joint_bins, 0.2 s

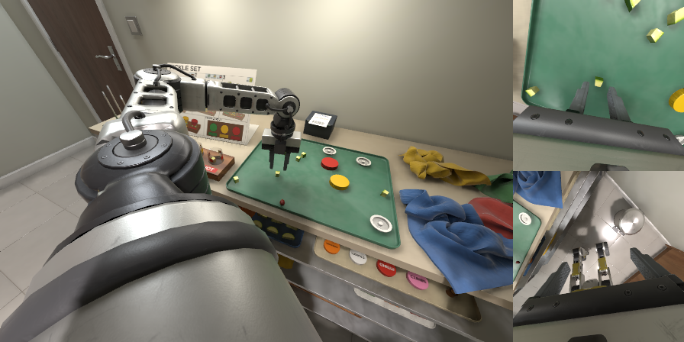R joints 133 40 -102 104 -55 98 -117, 372 -156 316, 0 0 -100, 0 -100 0, 110. L joints 90 88 -100 106 -93 81 70, 357 449 53, 0 0 -100, 78 -62 0, 34. Torso joints 378. Base. Head 63 42. Camera 79 74 438, 34 66 -67, 89 -46 0

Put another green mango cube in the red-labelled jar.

128 128 128 128 128 128 128 255 124 127 126 126 127 122 128 79 128 128 128 128 128 128
